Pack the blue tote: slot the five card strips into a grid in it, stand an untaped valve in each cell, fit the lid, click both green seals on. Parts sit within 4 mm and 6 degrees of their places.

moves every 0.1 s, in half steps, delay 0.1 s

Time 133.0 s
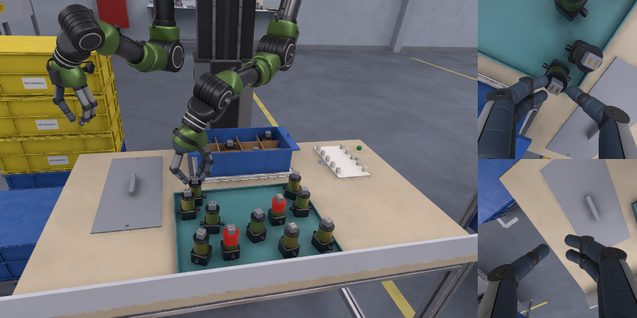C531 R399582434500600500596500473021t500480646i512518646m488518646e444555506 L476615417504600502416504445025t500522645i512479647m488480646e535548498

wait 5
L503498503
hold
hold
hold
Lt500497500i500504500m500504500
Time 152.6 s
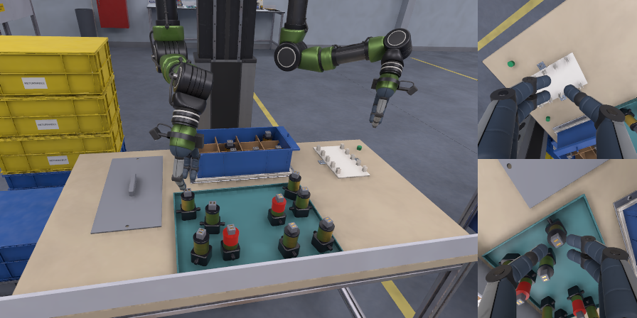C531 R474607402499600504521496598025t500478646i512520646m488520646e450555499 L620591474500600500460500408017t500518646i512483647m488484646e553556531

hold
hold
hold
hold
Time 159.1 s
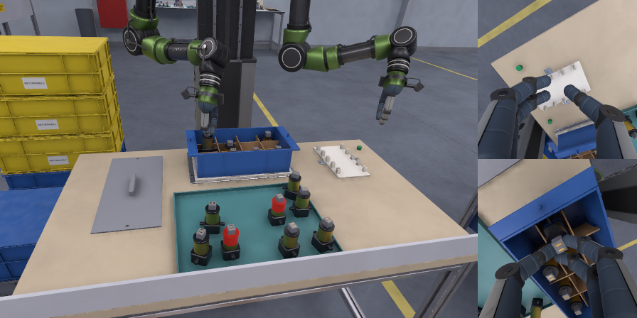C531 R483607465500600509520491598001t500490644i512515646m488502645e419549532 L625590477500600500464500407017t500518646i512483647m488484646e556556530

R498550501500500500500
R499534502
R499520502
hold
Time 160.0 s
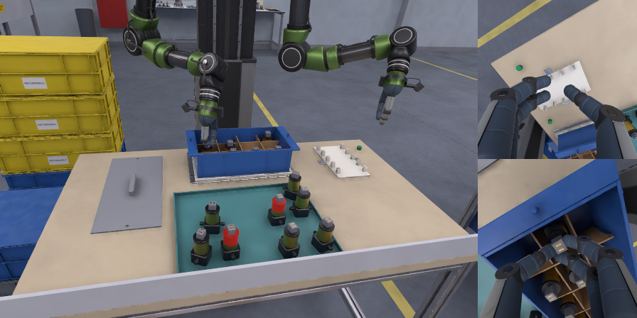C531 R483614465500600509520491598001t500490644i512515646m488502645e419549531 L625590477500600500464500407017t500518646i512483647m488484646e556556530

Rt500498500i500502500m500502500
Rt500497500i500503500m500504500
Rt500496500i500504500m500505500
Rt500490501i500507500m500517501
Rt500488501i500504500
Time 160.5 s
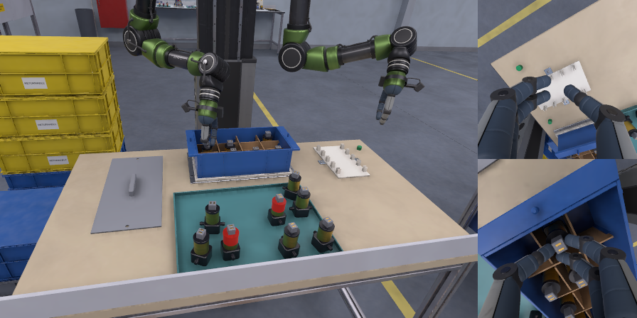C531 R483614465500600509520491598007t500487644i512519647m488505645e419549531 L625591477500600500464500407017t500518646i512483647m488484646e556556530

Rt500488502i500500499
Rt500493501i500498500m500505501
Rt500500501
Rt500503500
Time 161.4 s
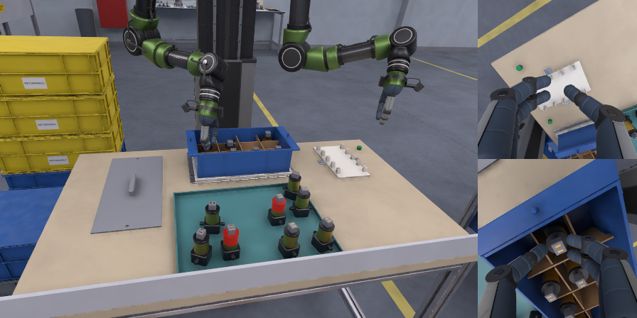C531 R483614465500600509520491598025t500478646i512521647m488521647e419549531 L625590477500600500464500407017t500518646i512483647m488484646e556556530

R507442444498504499500
R513450398498508499500
R517470360498510499500
R519486337498512501500
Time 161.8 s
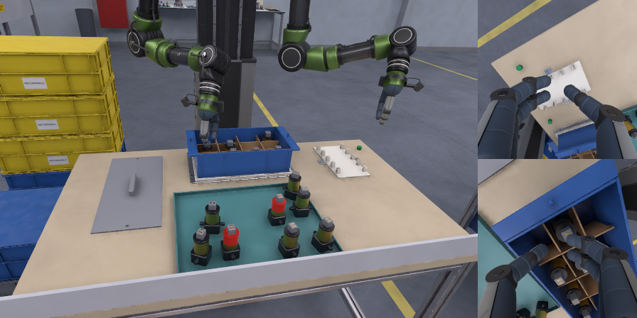C531 R484607458501600509522492597025t500478646i512521647m488521647e425551530 L625590477500600500464500407017t500518646i512483647m488484646e556556530

R519498329496512501500
R519502327496514501500
R518504327496514501500
R517502329496514501500
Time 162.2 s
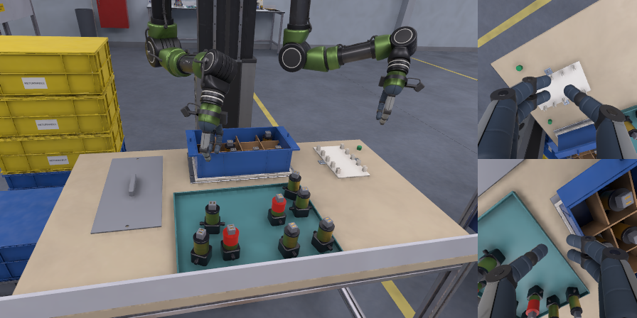C531 R488606429501600508529492595025t500478646i512521647m488521647e446556510 L625591477500600500464500407017t500518646i512483647m488484646e556556530

R519502329496512501500
R519502335496512501500
R515502359496510501500
R511500389496508501500
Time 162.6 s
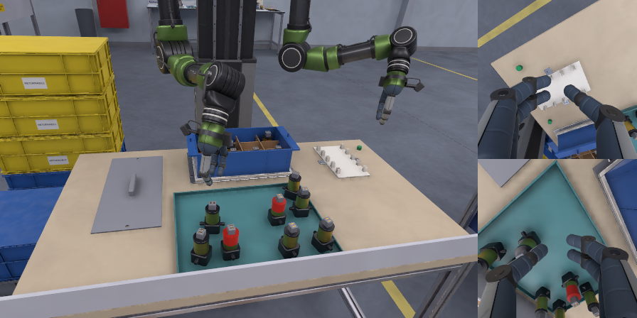C531 R490607405501600506535494593025t500478646i512521647m488521647e455554494 L625590477500600500464500407017t500518646i512483647m488484646e556556530

R506500431
hold
R500498492498502499500
R498498499
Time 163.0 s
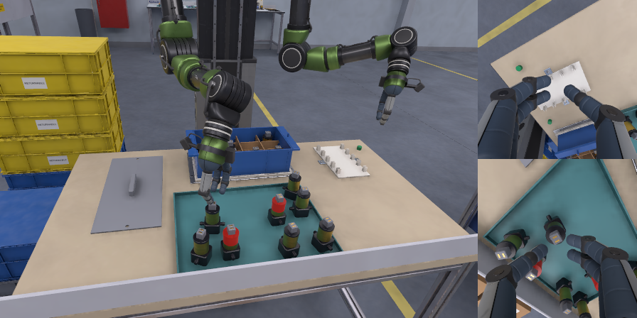C531 R492607390501600505538495592025t500478646i512521647m488521647e460550481 L625591477500600500464500407017t500518646i512483647m488484646e556556530

hold
hold
R498512501
R498522501498502499500
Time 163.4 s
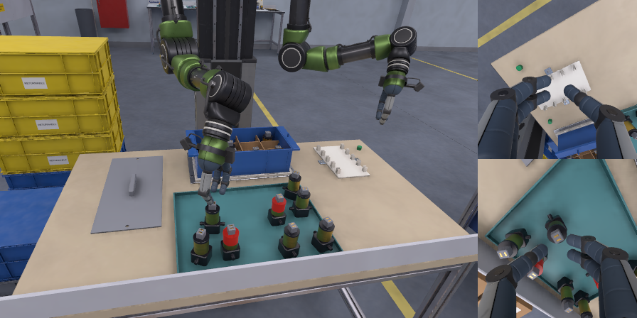C531 R492607390501600505539495592025t500478646i512521647m488521647e460550481 L625590477500600500464500407017t500518646i512483647m488484646e556556530

R497532503
R497536503
R497534503
R499528502
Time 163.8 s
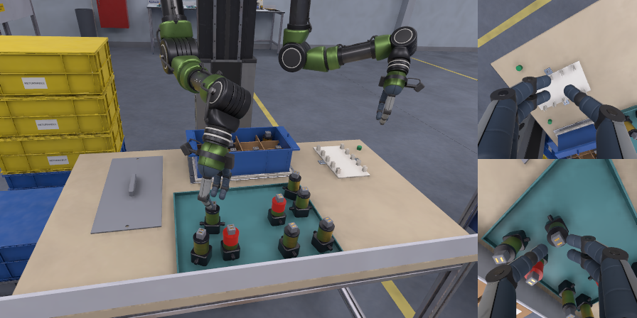C531 R492612390501600504540496592025t500478646i512521647m488521647e460550481 L625591477500600500464500407017t500518646i512483647m488484646e556556530

hold
R499508502
hold
hold
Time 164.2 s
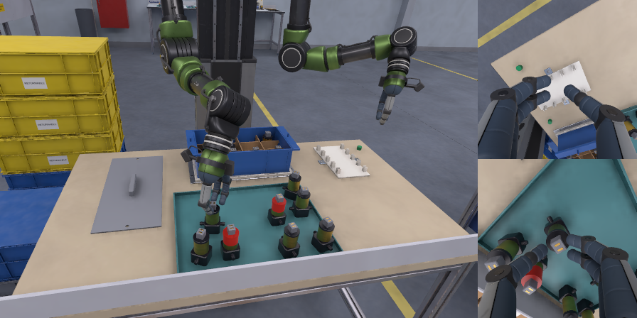C531 R492615390501600504540496592025t500478646i512521647m488521647e460550481 L625591477500600500464500407017t500518646i512483647m488484646e556556530

hold
hold
Rt500505500i500495500m500495500
hold
Rt500505500i500495500m500495500
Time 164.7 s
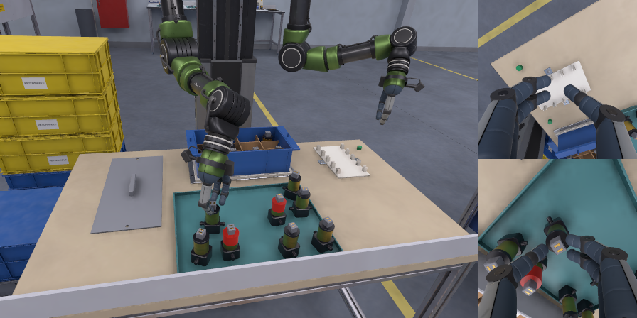C531 R492615390501600504540496592021t500480646i512519647m488519647e460550481 L625591477500600500464500407017t500518646i512483647m488484646e556556530

Rt500505500i500495500m500495500
Rt500505500i500495500m500495500
Rt500505500i500495500m500495500
Rt500500499i500499500m500495500
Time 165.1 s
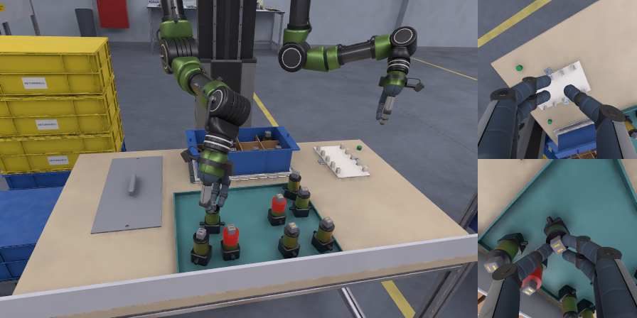C531 R492615390501600504540496592011t500485646i512515648m488512647e460550481 L625591477500600500464500407017t500518646i512483647m488484646e556556530

Rt500500499m500495500
Rm500495500
Rm500495500
Rt500505499i500494498m500497499
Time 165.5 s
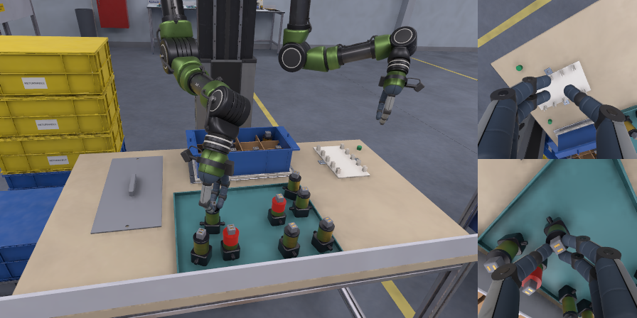C531 R492615390501600504540496592009t500485645i512515648m488507647e460550481 L625591477500600500464500407017t500518646i512483647m488484646e556556530

Rt500508497i500491497m500496497
R499486502t500507497i500492497
R499464504t500505498i500493498m500499499
R507438527500498500500t500505498i500493497
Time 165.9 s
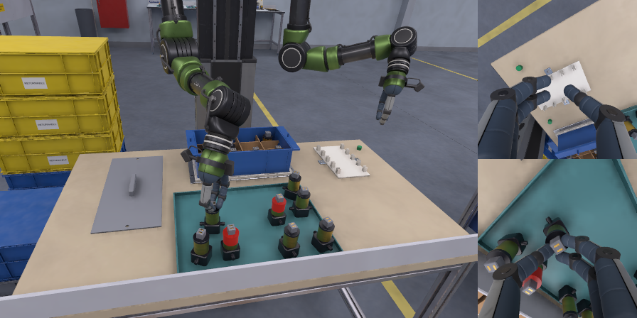C531 R492614390501600504540496592004t500487644i512514647m488504645e460550481 L625591477500600500464500407017t500518646i512483647m488484646e556556530

R518420563502496501500t500506498i500492497m500499500
R531418601502492501500i500491497m500498499
R540426629502490499500t500507498m500497499
R546436645502488499500t500508497i500490496
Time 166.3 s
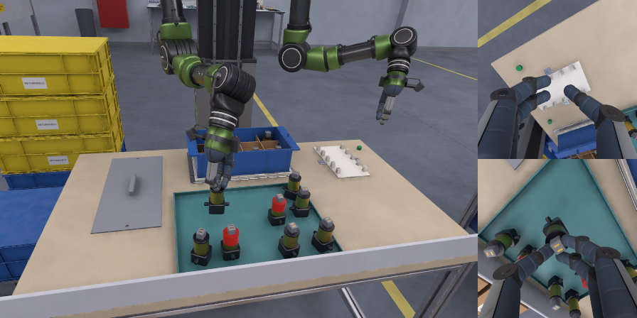C531 R495603399501600504537496593004t500487644i512514647m488504645e459552487 L625591477500600500464500407017t500518646i512483647m488484646e556556530

R548442652504488499500t500509497i500489496m500496499
R548446654504488499500t500509496i500488495
R548448652504488499500t500510496i500487495m500496498
R548448652504488499500t500511496i500486495m500495498
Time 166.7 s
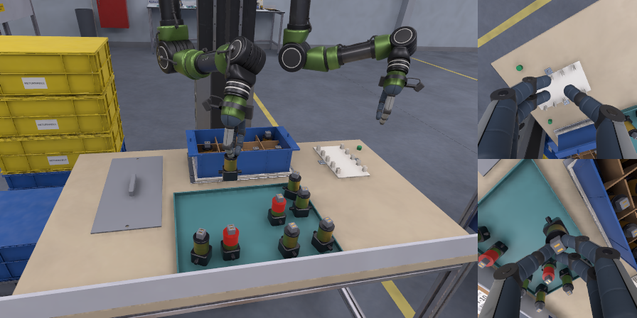C531 R504593426501600505531495595003t500488644i512514647m488503645e453555503 L625591477500600500464500407017t500518646i512483647m488484646e556556530

R548448652504488501500t500512495i500485494
R550448654504490501500
R550448654504490501500t500513494i500483493m500494497
R548462652504488499500
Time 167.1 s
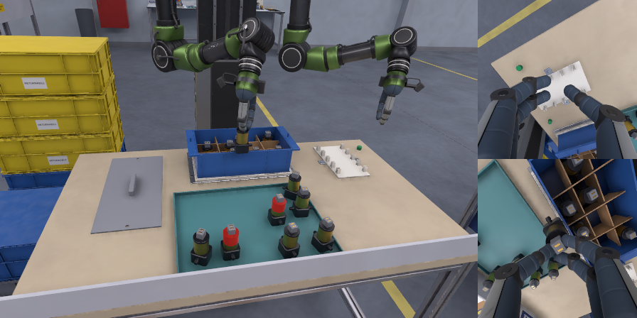C531 R512585450500600506525494597002t500489644i512514647m488502645e448556508 L625591477500600500464500407017t500518646i512483647m488484646e556556530

R547484649504488499500t500514493i500482492
R539516624504490499500
R525544585
R510550546
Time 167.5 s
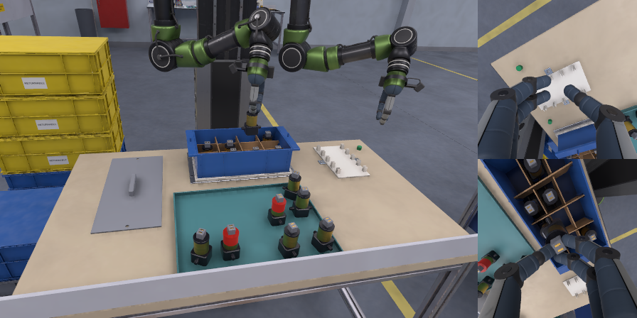C531 R519584469500600508519493598001t500489644i512514647m488502644e446556510 L625591477500600500464500407017t500518646i512483647m488484646e556556530

R503538519
hold
hold
hold
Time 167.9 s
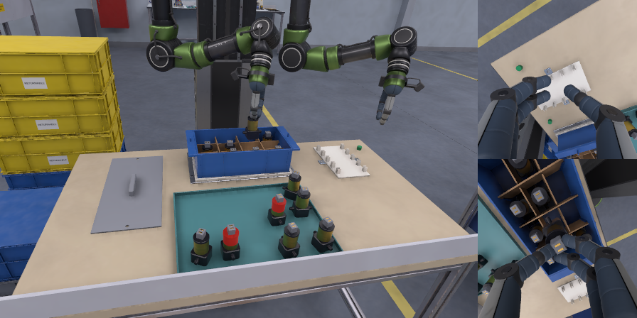C531 R520590472500600509519492598001t500489644i512514647m488501644e444556511 L625591477500600500464500407017t500518646i512483647m488484646e556556530

hold
R499516504500504500500
R499536504502508499500
R499558504t500513494i500481491m500496498
R497572503
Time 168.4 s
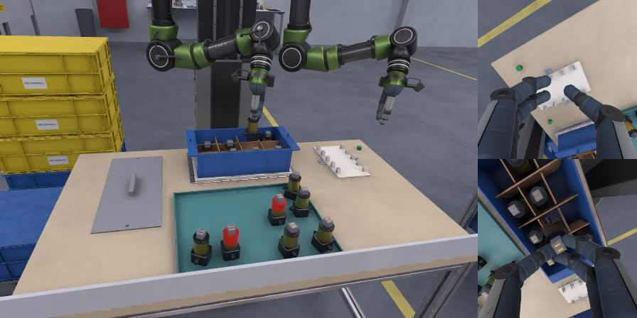C531 R520592472500600509520491597001t500489644i512514647m488501644e444556511 L625591477500600500464500407017t500518646i512483647m488484646e556556530

R498580501500502500500
R498582501
R498574501
R497566503
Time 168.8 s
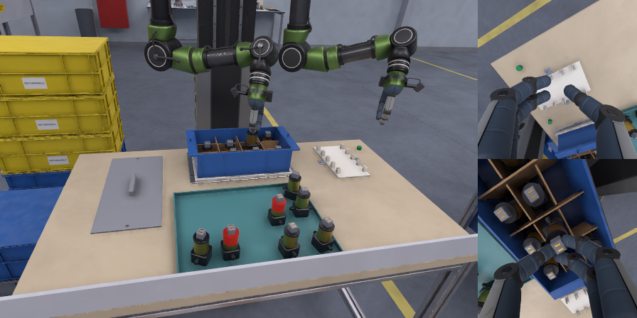C531 R520604472500600510523490597001t500489644i512514647m488502644e442555511 L625591477500600500464500407017t500518646i512483647m488484646e556556530

R497550503
R498534501
R498518501
hold
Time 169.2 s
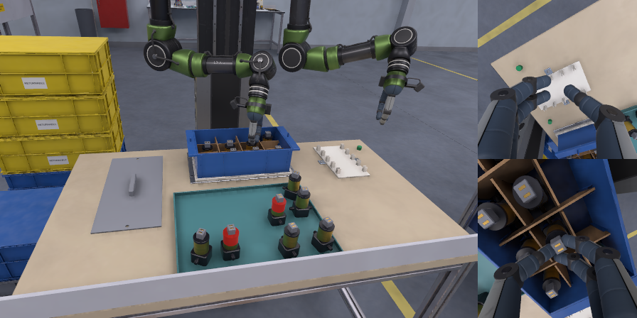C531 R520614473500600510523491597001t500489644i512514647m488502644e442555511 L625591477500600500464500407017t500518646i512483647m488484646e556556530

hold
hold
Rt500507497i500490496m500498499
R498500501t500501500i500499500m500499500
Rt500498500i500501500m500501500
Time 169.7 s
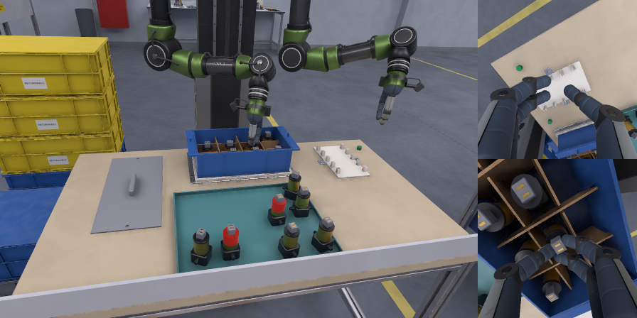C531 R520614473500600510523491597002t500489644i512514647m488502644e442555511 L625591477500600500464500407017t500518646i512483647m488484646e556556530

Rt500497500i500502500m500503500
Rt500496500i500503500m500504500
Rt500491501i500507499m500514501
Rt500489501i500506499m500518501
Rt500487501i500503499m500514501
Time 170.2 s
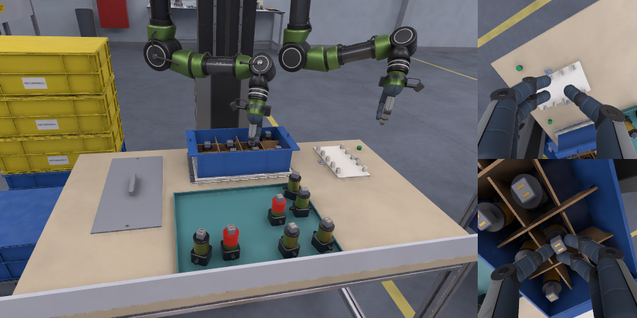C531 R520614473500600510523491597013t500484644i512520647m488510645e442555511 L625591477500600500464500407017t500518646i512483647m488484646e556556530

Rt500489502i500500499m500507501
Rt500499501i500499500m500502501
Rt500504501i500499500
Rt500505500
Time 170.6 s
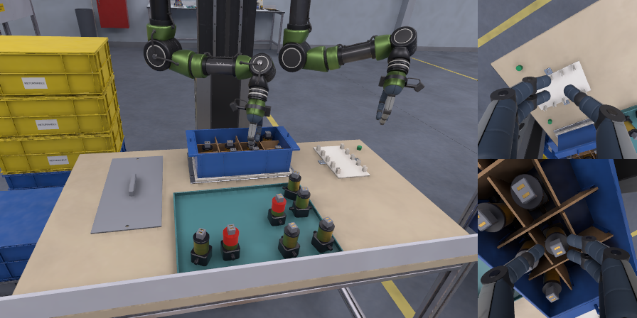C531 R520614473500600510523491597029t500474646i512521646m488520646e442555511 L625591477500600500464500407017t500518646i512483647m488484646e556556530

hold
hold
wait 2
R500498500494514500500t500505500i500495500m500496500
R500496500489526501500
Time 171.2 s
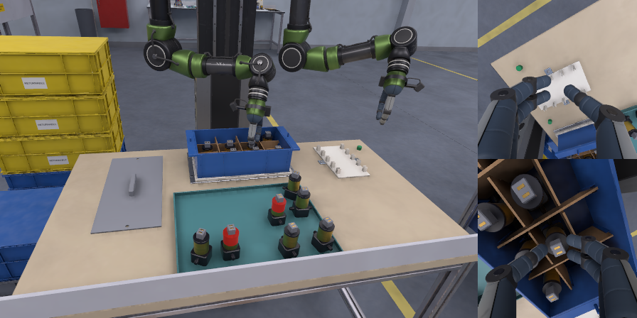C531 R520614473500600510523491597025t500478646i512521646m488520646e442555511 L625591477500600500464500407017t500518646i512483647m488484646e556556530

R500494500489526501500t500505500i500495500m500495500
Rt500505500i500495500m500495500
Rt500505500i500495500m500495500
R498498501498502499500t500505500i500495500m500495500
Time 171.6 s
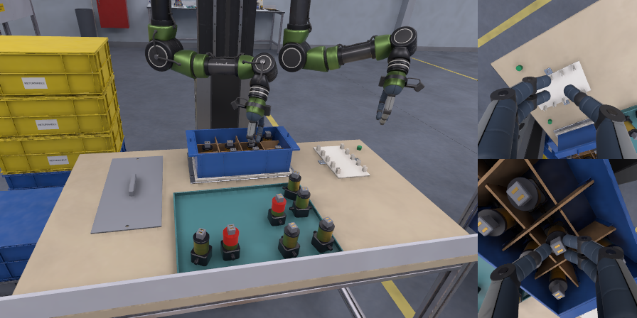C531 R520614472501600505534496594013t500485646i512515647m488515646e443556511 L625591477500600500464500407017t500518646i512483647m488484646e556556530

Rt500501500i500500499m500495500
Ri500500499m500495500
R498500501m500495500
R498498501m500495500
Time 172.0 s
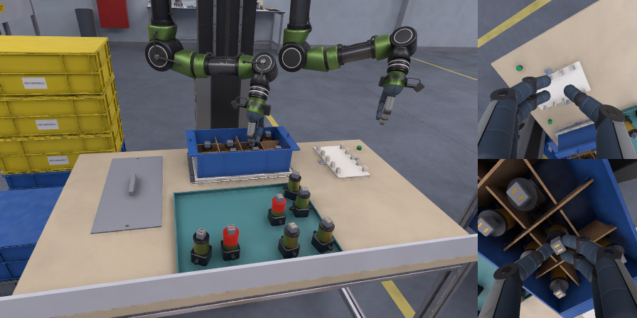C531 R520614472501600504535496594009t500486646i512515647m488509647e443556511 L625591477500600500464500407017t500518646i512483647m488484646e556556530

R498492501500498500500t500504498i500498499m500498499
R498486501502496501500t500509496i500494498m500496498
R498482501504488499500t500513495i500491497m500493496
R497482503504482499500t500509497i500492497m500496498
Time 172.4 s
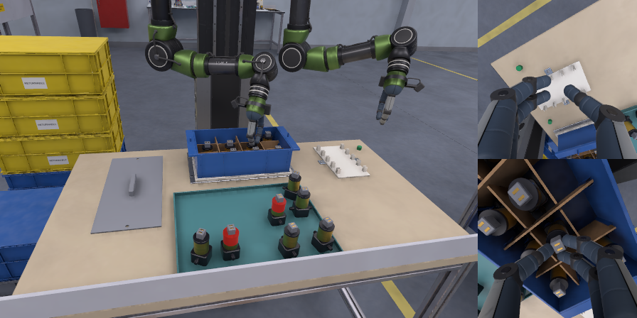C531 R520613472501600504534496594006t500488645i512515646m488506646e443556511 L625591477500600500464500407017t500518646i512483647m488484646e556556530

R497484503506476500500t500508497i500489496m500496498
R497484503506474500500t500509496i500487495m500496498
R498488501504480499500t500511495i500486495m500494498
Rt500513494i500485494m500493497
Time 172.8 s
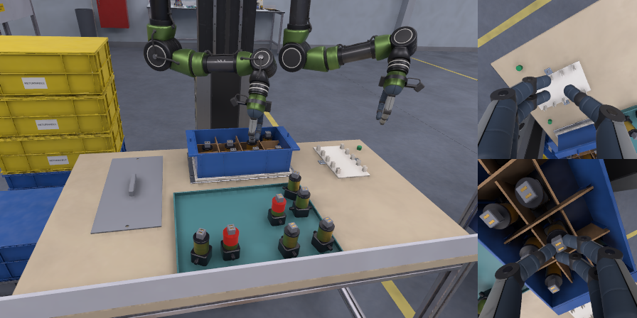C531 R520610472500600507523493597003t500490644i512515647m488504645e442555511 L625591477500600500464500407017t500518646i512483647m488484646e556556530

Ri500484494
Rt500514494i500483493
hold
hold
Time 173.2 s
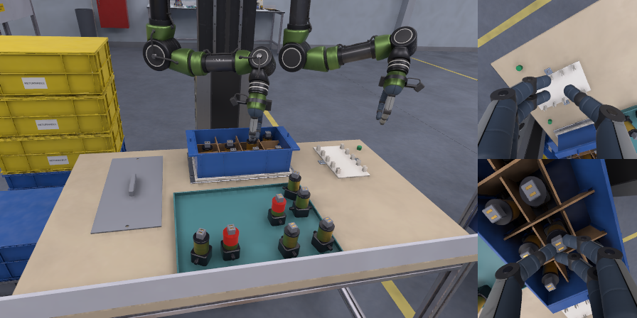C531 R520610472500600508518492598001t500490644i512515647m488502644e441555512 L625591477500600500464500407017t500518646i512483647m488484646e556556530

R499510502501502502500
R499520502503502505500
R499524502
R499520502501502502500
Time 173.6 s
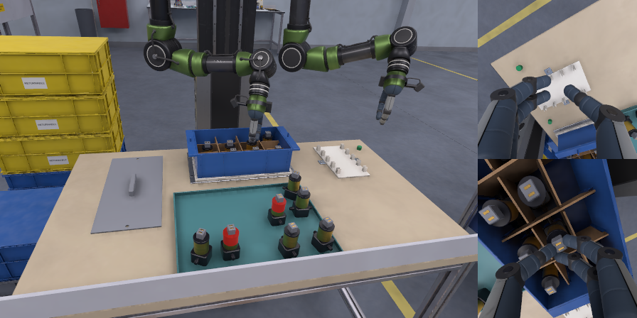C531 R520612472499600509519491598001t500490644i512515647m488502644e442555511 L625591477500600500464500407017t500518646i512483647m488484646e556556530

R499514502
hold
hold
hold
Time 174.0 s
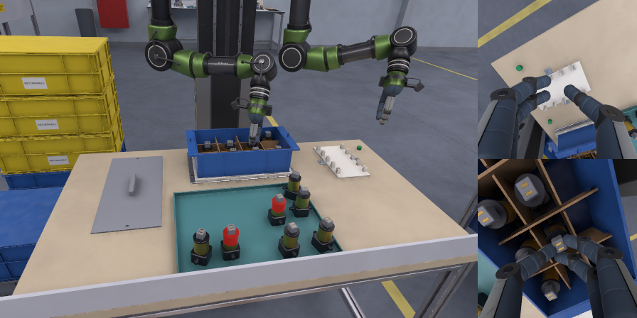C531 R520614472498600510520491598001t500491644i512515647m488502644e443555511 L625590477500600500464500407017t500518646i512483647m488484646e556556530

R498498501t500513494i500482492m500496498
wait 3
R498500501t500511495i500484493
Rt500505498i500493497m500498499
Rt500499500i500501500m500501500
Rt500498500i500502500m500502500
Rt500497500i500503500m500503500
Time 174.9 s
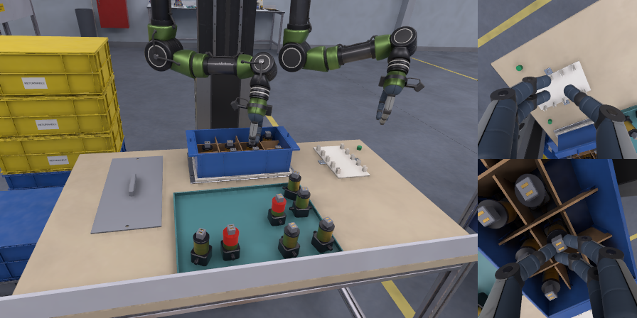C531 R520613472498600510520491598003t500489645i512517647m488503644e443555511 L625591477500600500464500407017t500518646i512483647m488484646e556556530

Rt500496500i500503500m500505500
Rt500491501i500507500m500515502
Ri500504500m500514502
Ri500501500m500511502
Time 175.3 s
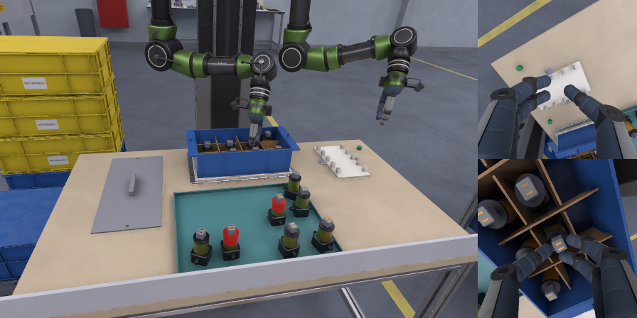C531 R520614472498599510520491598020t500481645i512523647m488514646e443555511 L625591477500600500464500407017t500518646i512483647m488484646e556556530

Ri500498500m500506501
hold
Rt500499500
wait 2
R498478499
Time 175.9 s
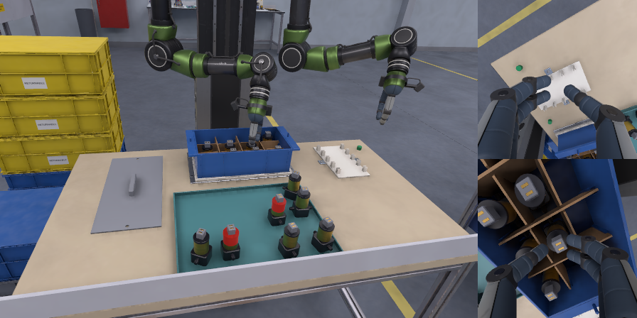C531 R520614472498599510520491598024t500479645i512521647m488520647e443555511 L625591477500600500464500407017t500518646i512483647m488484646e556556530

R495456488
R482446452502496501500
R469450409502492499500
R458468373502490499500
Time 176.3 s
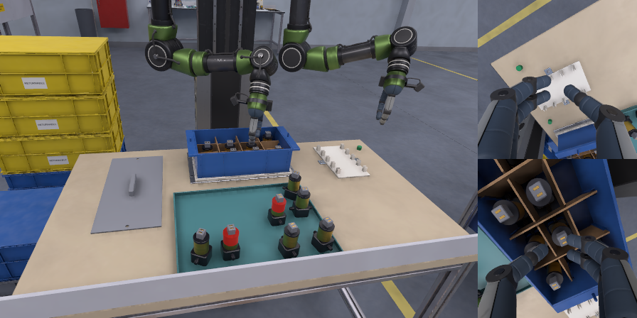C531 R518607466498599511518490598025t500479645i512521647m488520647e443556511 L625591477500600500464500407017t500518646i512483647m488484646e556556530

R451484352503488497500
R446496345503488497500
R446502340503488497500
R446504340503488497500
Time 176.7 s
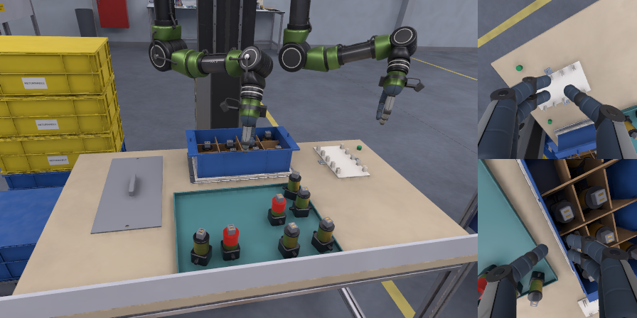C531 R512605446499599513513487598025t500479645i512521647m488520647e446556510 L625591477500600500464500407017t500518646i512483647m488484646e556556530

R446502340502488499500
R446502340502488499500
R447502341502488499500
R447504341503488497500
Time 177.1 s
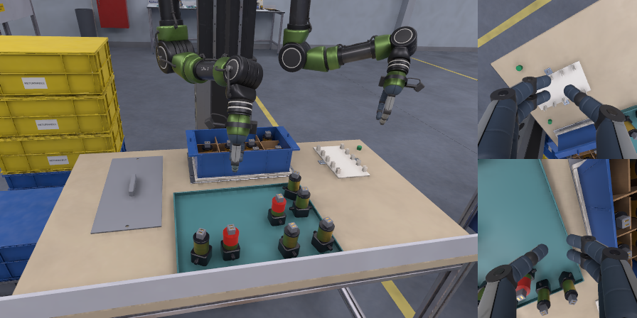C531 R503606417499599516505484599025t500479645i512521647m488520647e455554497 L625591477500600500464500407017t500518646i512483647m488484646e556556530

R447504341503488497500
R446502340503488497500
R445502342501488498500
R446502345501488498500
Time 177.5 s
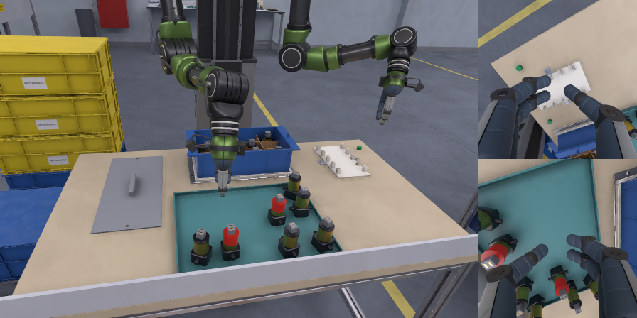C531 R496607395499598518499482598025t500479645i512521647m488520647e459551483 L625591477500600500464500407017t500518646i512483647m488484646e556556530

R449502350502488499500
R456500370502490499500
R465498399
R477498440501496498500
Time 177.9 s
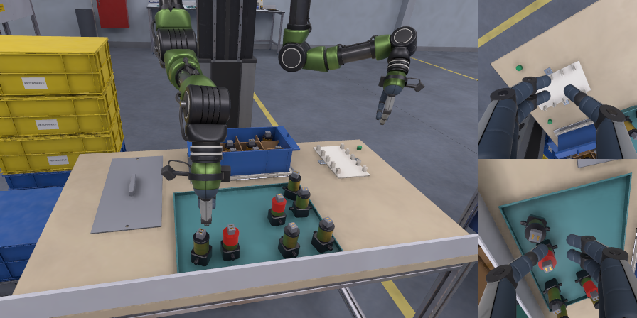C531 R488607370499598521493479598025t500479645i512521647m488520647e462538458 L625591477500600500464500407017t500518646i512483647m488484646e556556530

R487498472
hold
hold
hold
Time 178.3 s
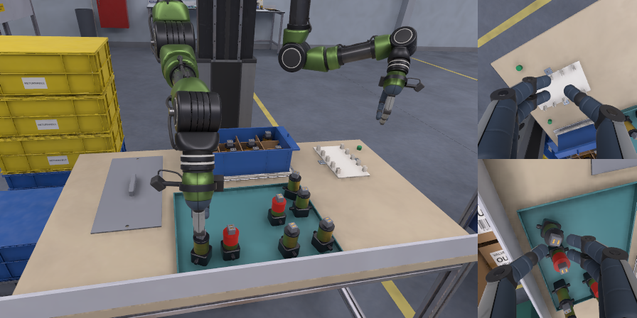C531 R486607366499598521492479597025t500479645i512521647m488520647e462536454 L625590477500600500464500407017t500518646i512483647m488484646e556556530

R499498502
hold
hold
R499498502
R499498502
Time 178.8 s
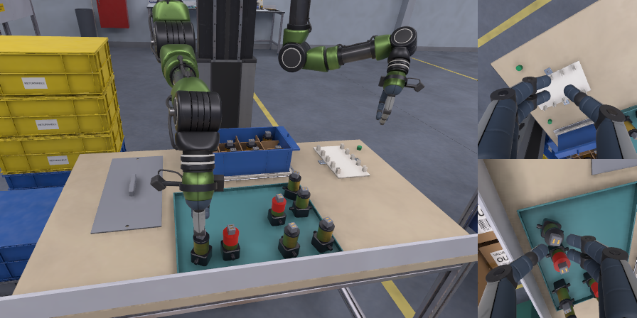C531 R486607366499598521492479598025t500479645i512521647m488520647e462536454 L625591477500600500464500407017t500518646i512483647m488484646e556556530

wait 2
R499510504498496499500
R497522503498492499500
R497532505
R497534503500494500500
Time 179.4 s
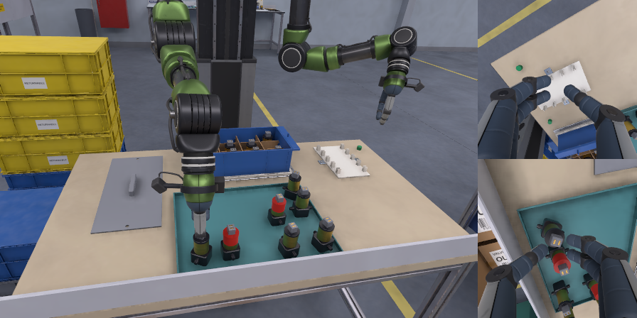C531 R487609366499598520489480597025t500479645i512521647m488520647e462536454 L625591477500600500464500407017t500518646i512483647m488484646e556556530

R498532501
R498526501
R499516502
R499508502
